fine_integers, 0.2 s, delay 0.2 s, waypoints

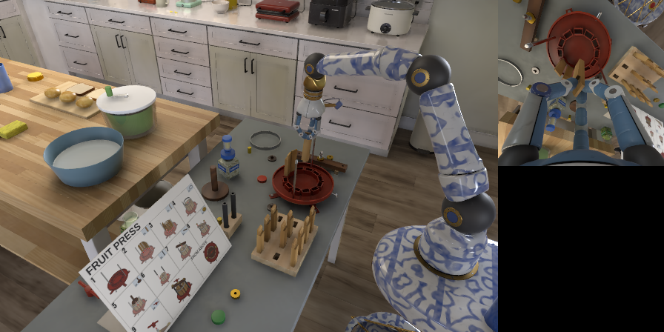R 545 -215 1047, 2 -2 -100, -2 100 -2, 3, tips 0 -14 146, 4 5 145, -7 5 144. Base. Camera 234 786 1703, 38 -70 -61, -88 -47 -1
54501,-21457,104656,-354,31238,-300,289,0,-1364,14595,449,463,14466,-681,464,14407,0,0,0

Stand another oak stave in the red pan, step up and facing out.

57595,-27516,105853,-8971,29917,-541,0,0,55,13868,-1014,-522,13368,700,-401,13423,18,-24,2
